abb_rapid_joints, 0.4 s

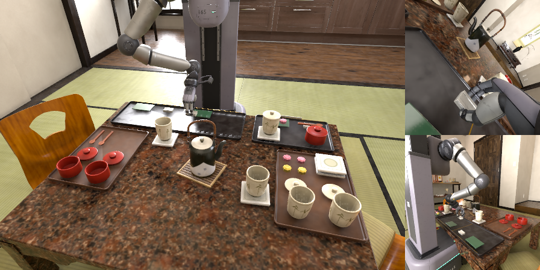R joints 26 43 65 119 -24 89 -59, 188 -78 392, 0 0 -100, 98 -17 0, 24, tips 13 21 104, 20 58 105, 5 57 106, -8 36 47. Torso joints 525. Base. Camera 1207 76 996, -81 -8 -58, -8 100 -3
MoveAbsJ [26.3,42.8,64.9,118.7,-24.0,88.8,-58.5], vmax, fine, tool0;
g_MoveTo 23.7;
Set_thumb [12.8,21.3,104.2];
Set_index [20.1,57.9,105.1];
Set_middle [5.0,57.4,105.5];
Set_ring [-8.4,35.7,47.3];
Set_torso [524.8];
Set_base [0.0,0.0,0.0];

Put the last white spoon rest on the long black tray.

MoveAbsJ [18.1,19.1,68.3,104.4,-21.7,98.9,-60.7], vmax, fine, tool0;
g_MoveTo 9.0;
Set_thumb [13.5,31.9,101.7];
Set_index [19.3,53.9,104.3];
Set_middle [4.8,51.6,103.9];
Set_ring [-8.3,35.3,47.6];
Set_base [0.1,-0.1,0.0];
